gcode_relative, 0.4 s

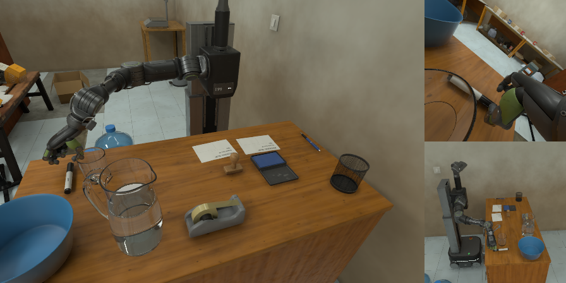R 411 -659 32, 14 1 -99, 5 -100 0, 21, tips 19 25 97, 20 76 97, 6 50 70, -12 46 63, -26 44 58. Camera 1099 -421 531, -77 29 -57, 33 94 4

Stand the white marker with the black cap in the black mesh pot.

G91 G1 X-1.3 Y1.6 Z-7.5 A0.0 B0.0 C0.5 S21.8
